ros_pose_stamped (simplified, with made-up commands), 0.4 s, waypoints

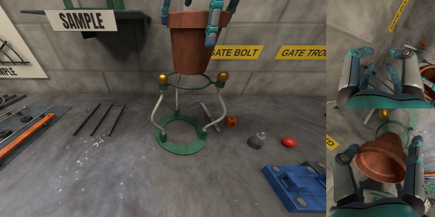R 448 -48 344, 43 8 -90, -18 98 0, 112, tips 0 -63 123, 83 0 119, 0 62 124, -76 0 122. L 621 -35 477, 57 -31 -76, -37 -92 10, 44, tips 0 28 123, 28 0 123, 0 -29 123, -28 0 123. Base. Head 3 37. Camera 163 4 331, 80 4 -60, 5 -100 0
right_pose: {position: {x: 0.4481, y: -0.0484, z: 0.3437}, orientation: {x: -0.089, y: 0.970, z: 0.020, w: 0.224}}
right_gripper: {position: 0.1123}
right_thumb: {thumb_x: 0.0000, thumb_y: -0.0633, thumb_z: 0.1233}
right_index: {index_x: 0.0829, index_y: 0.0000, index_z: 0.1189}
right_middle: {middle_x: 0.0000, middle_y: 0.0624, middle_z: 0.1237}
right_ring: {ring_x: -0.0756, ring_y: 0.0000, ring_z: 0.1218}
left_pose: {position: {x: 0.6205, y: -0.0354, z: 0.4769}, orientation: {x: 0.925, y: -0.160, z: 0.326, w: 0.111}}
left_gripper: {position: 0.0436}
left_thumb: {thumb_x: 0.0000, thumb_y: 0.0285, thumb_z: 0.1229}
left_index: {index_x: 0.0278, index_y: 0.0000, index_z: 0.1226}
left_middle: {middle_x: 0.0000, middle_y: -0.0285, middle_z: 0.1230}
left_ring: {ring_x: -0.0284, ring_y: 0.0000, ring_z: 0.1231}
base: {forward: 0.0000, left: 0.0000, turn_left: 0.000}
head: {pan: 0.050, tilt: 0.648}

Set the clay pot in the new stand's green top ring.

right_pose: {position: {x: 0.4479, y: -0.0482, z: 0.2856}, orientation: {x: -0.089, y: 0.970, z: 0.022, w: 0.226}}
right_gripper: {position: 0.0976}
right_thumb: {thumb_x: 0.0000, thumb_y: -0.0363, thumb_z: 0.1237}
right_index: {index_x: 0.0840, index_y: 0.0000, index_z: 0.1176}
right_middle: {middle_x: 0.0000, middle_y: 0.0234, middle_z: 0.1217}
right_ring: {ring_x: -0.0755, ring_y: 0.0000, ring_z: 0.1219}
left_pose: {position: {x: 0.6202, y: -0.0357, z: 0.4771}, orientation: {x: 0.925, y: -0.161, z: 0.326, w: 0.111}}
left_gripper: {position: 0.0437}
left_thumb: {thumb_x: 0.0000, thumb_y: 0.0282, thumb_z: 0.1230}
left_index: {index_x: 0.0281, index_y: 0.0000, index_z: 0.1227}
left_middle: {middle_x: 0.0000, middle_y: -0.0286, middle_z: 0.1229}
left_ring: {ring_x: -0.0281, ring_y: 0.0000, ring_z: 0.1232}
base: {forward: -0.0001, left: 0.0000, turn_left: 0.000}
